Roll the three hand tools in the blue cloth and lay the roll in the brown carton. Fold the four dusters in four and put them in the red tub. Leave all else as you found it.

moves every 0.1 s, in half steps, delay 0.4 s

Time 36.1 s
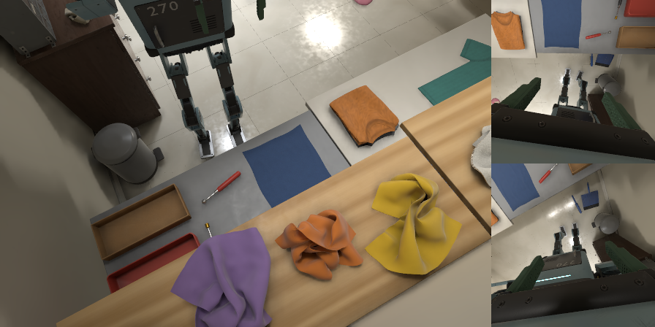C568 R420610403500600500403500475110e347582404 L486621381500600500403499476110e534583439

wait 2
B502500501
B503500501
B505500502
B506500503
B507500503
B508500503
B509500504
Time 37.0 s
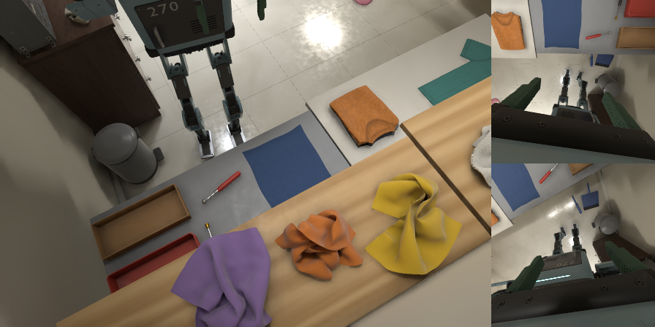C568 R420610403500600500403500475110e347582403 L486621381500600500403499475110e534583439

B510500504
B510500504
B510500504
B510500505
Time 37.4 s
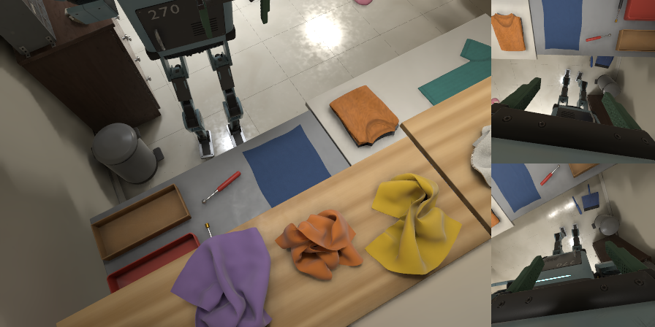C568 R422610399500600500403500474110e349582399 L488621378500600500403499474110e535583437

B509500505
B509500504
B508500503
B507500503
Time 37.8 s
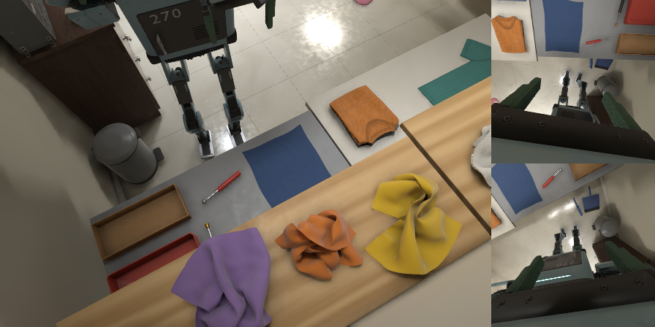C568 R424610394500600500404500473110e351582394 L490621374500600500404499473110e537583434

B506500503
B505500502
B504500501
hold
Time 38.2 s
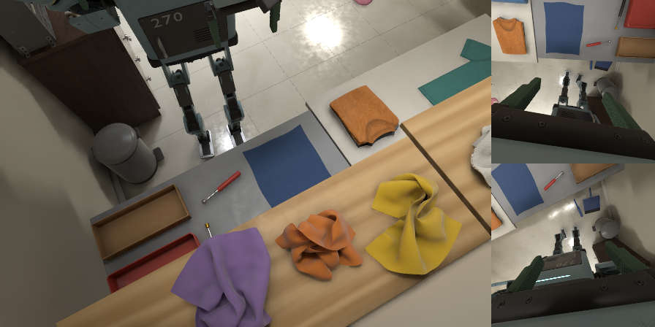C568 R426610391500600500404500472110e353582389 L492621372500600500404499472110e538583431

hold
hold
hold
hold
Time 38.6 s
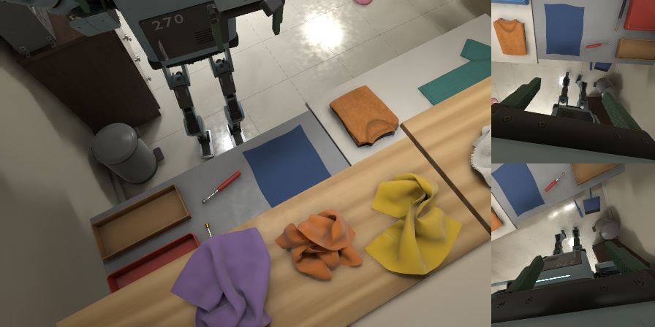C568 R427610389500600500404500471110e354582386 L493621370500600500404499472110e539583430

hold
hold
hold
hold
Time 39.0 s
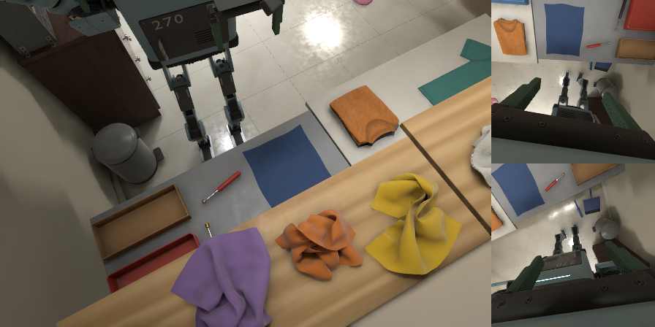C568 R427610389500600500404500471110e354582386 L493621370500600500404499472110e539583430

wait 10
B502504508
B505512521
B508521535
B510526543
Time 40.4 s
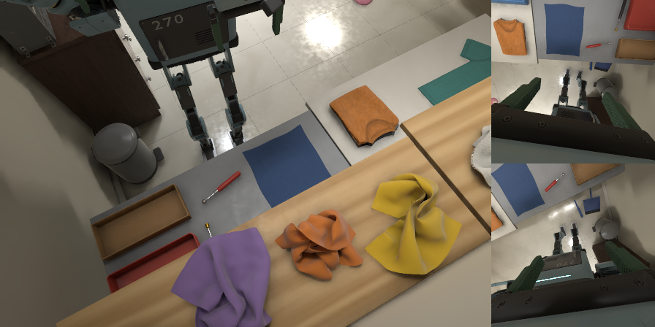C568 R427610389500600500404500471110e354582386 L493621370500600500404499472110e539583430

B510527545
B509524540
B507517529
B504507514
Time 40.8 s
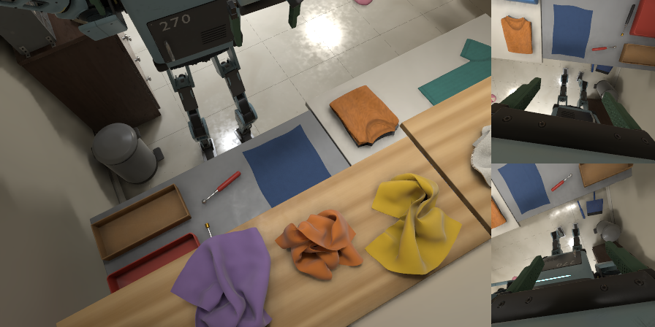C568 R438610387501600500407501464110e363582381 L506621374500600500407500464110e546583435

B506501503
B516499499
B530499499
B543500500
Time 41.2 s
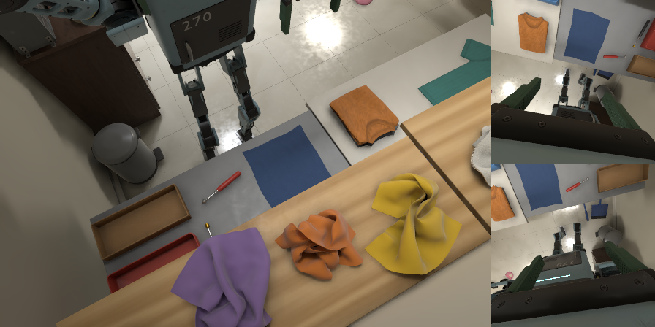C568 R458610388500600500411500454110e385582372 L527621381499600499411499455110e560583448

B552500501
B558500501
B560500500
B558500500
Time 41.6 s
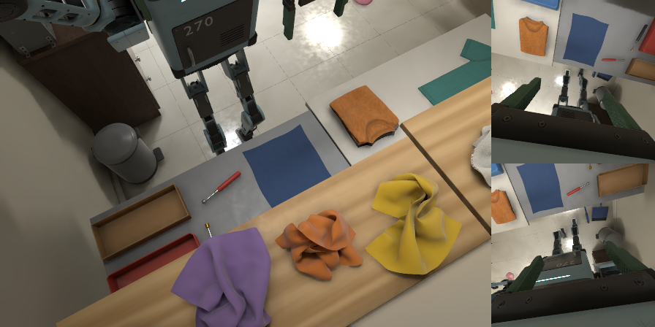C568 R460610380500600500411500454110e389582366 L529620374500600499411500455110e563583442

B553500501
B545501501
B535501500
B522500500
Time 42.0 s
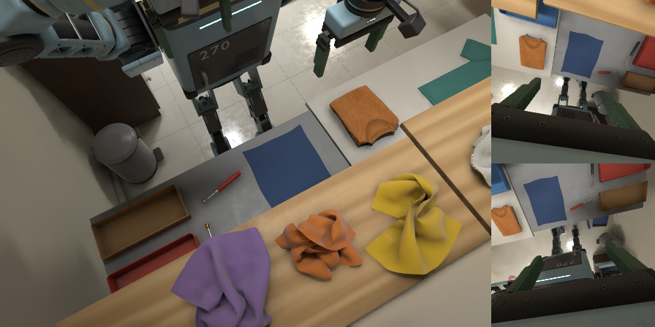C568 R473610356500600500411500454110e400582343 L542621350500600499411500454110e574583420

B509500500
hold
hold
hold
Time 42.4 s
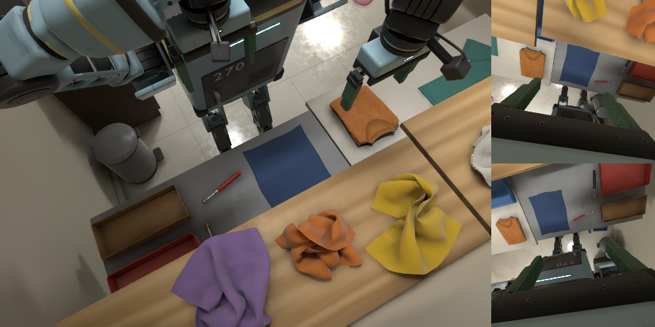C568 R482610339500600501411500454110e410582325 L551621333499600500411499454110e584583402

hold
hold
hold
hold
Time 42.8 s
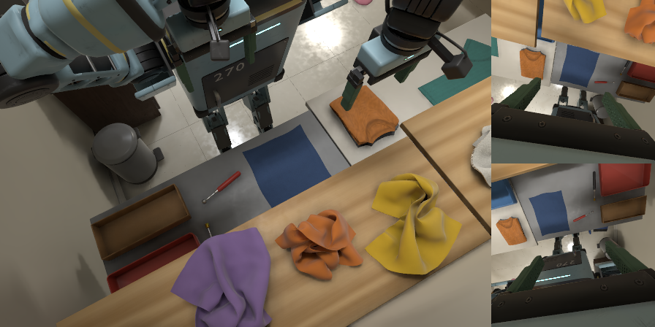C568 R482610340500600500411500454110e411582323 L551620334500600499411499454110e585583400

hold
hold
hold
L498500499
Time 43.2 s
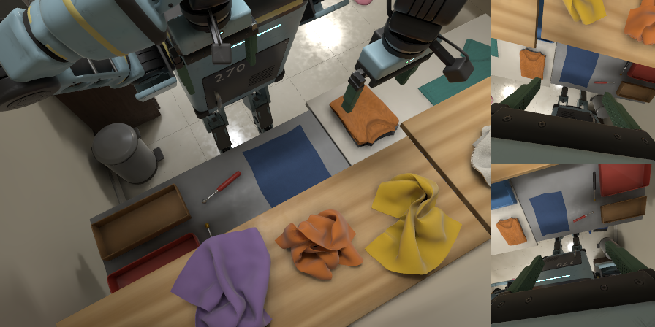C568 R482610339500600500411500454110e411582323 L551621333500600500411500454110e585583400

L493500499499498504500
L487502497498498509500
L482504493495496512500
L475502492494494516500
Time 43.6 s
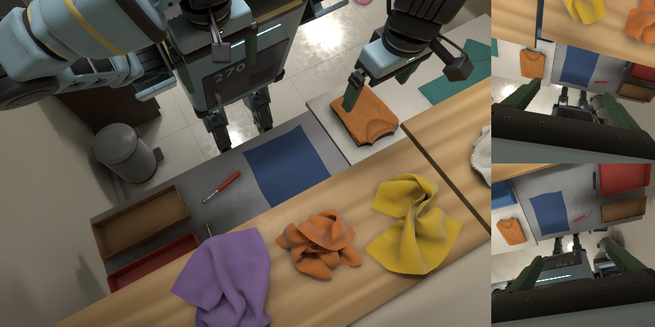C568 R482610339500600500411500454110e411582323 L551621333500600500411499454110e585583400

L470500493493494520500e509504505
L464500490495492525500e507504504
L458498488494490529500e512508502
L452494486493486533500e516512503
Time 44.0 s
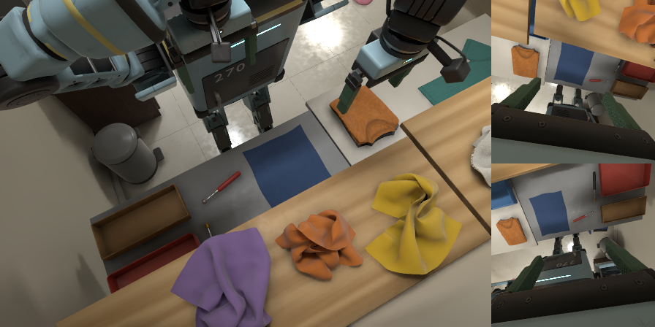C568 R482610339500600500411500454110e411582323 L548621332494600498412494453110e586584400

L449486486495484537500e517514504
L446480486497482541500e519516503
L443470486497480547500e520516504
L443464486500478550500e522518505
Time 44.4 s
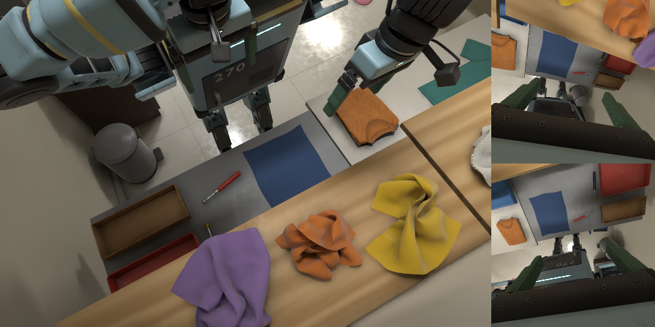C568 R482610339500600500411500454110e411582323 L540621330476597492418476448110e588585401

L446456483502476554500e522520505
L450446482504472558500
L461436481508470559500
L469424481511470564500
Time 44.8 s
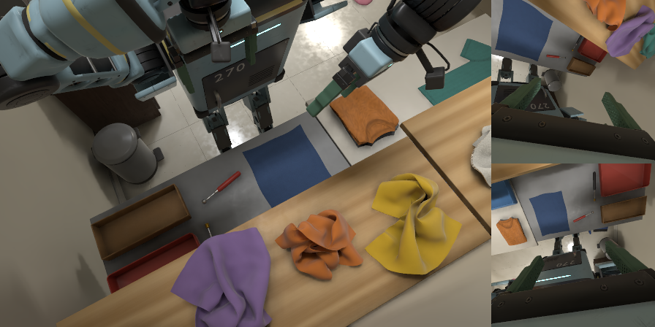C568 R482610339500600500411500454110e411582323 L527615326446582483441448438110e592588402

L480422478516468568500e524522509
L495416475520466569500
L509414474523466569500
L524418471528468573500
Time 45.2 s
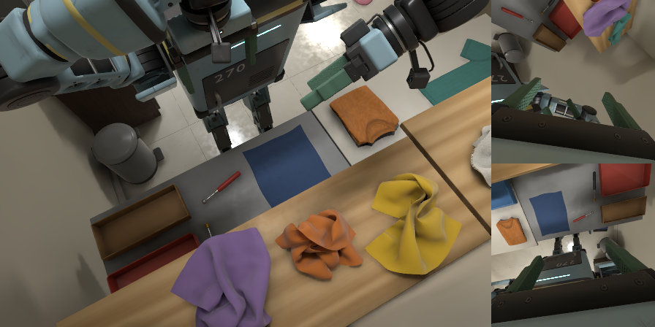C568 R482610339500600500411500454110e411582323 L517602322420553472482435426110e597593403

L543422468529468574500
L557428467531466575500
L570438470534468575500
L580452470535468574500
